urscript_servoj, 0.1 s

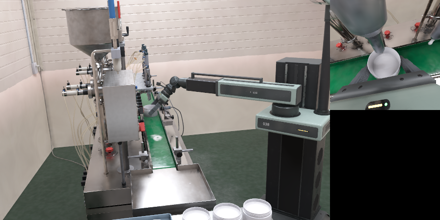R joints 87 193 34 -58 129, 220 -840 131, 50 -50 -71, -71 -71 0, 91. Torso joints 611. Camera 1861 621 824, -74 -60 -30, -62 79 -5
servoj([1.5126, 0.193, 0.5888, -1.0121, 2.2441])
rq_move(44)
set_torso([0.611])

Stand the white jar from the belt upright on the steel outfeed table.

servoj([1.5130, 0.193, 0.5881, -1.0136, 2.2442])
rq_move(53)
set_torso([0.615])
